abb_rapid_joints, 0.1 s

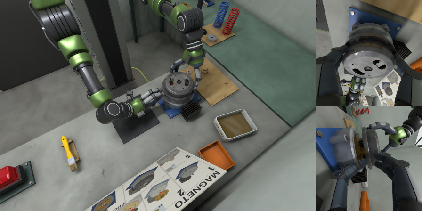R joints 1 26 38 55 -75 -107, 576 0 84, 5 100 4, 6 -5 100, 14, tips 0 -13 143, 12 18 147, -12 20 147. L joints -7 6 98 0 -62 -157, 573 129 110, 4 -25 -97, 98 18 -1, 109, tips 0 65 146, 12 -56 149, -12 -67 146. Torso joints 717. Base. Camera 884 -220 665, -40 28 -87, 54 84 1
T_ROB_R: MoveAbsJ [0.8,25.8,38.1,55.3,-75.2,-107.5], vmax, fine, tool0;
T_ROB_R: g_MoveTo 14.4;
T_ROB_R: Set_thumb [0.0,-12.5,142.8];
T_ROB_R: Set_index [11.5,18.2,146.5];
T_ROB_R: Set_middle [-11.5,19.7,147.1];
T_ROB_L: MoveAbsJ [-6.8,5.7,98.3,-0.3,-62.1,-157.1], vmax, fine, tool0;
T_ROB_L: g_MoveTo 109.0;
T_ROB_L: Set_thumb [0.0,64.8,146.2];
T_ROB_L: Set_index [11.5,-56.0,148.7];
T_ROB_L: Set_middle [-11.5,-66.6,146.4];
Set_torso [716.5];
Set_base [0.0,0.0,0.0];

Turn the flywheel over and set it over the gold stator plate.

T_ROB_R: MoveAbsJ [5.5,24.9,40.8,53.4,-79.8,-108.6], vmax, fine, tool0;
T_ROB_R: g_MoveTo 16.5;
T_ROB_R: Set_thumb [0.0,-16.5,144.8];
T_ROB_R: Set_index [11.5,16.8,146.6];
T_ROB_R: Set_middle [-11.5,18.9,147.1];
T_ROB_L: MoveAbsJ [-7.2,5.5,96.9,0.0,-60.2,-156.5], vmax, fine, tool0;
T_ROB_L: g_MoveTo 94.6;
T_ROB_L: Set_thumb [0.0,39.9,149.0];
T_ROB_L: Set_index [11.5,-43.7,149.7];
T_ROB_L: Set_middle [-11.5,-43.9,149.5];
Set_base [0.1,-0.1,0.0];
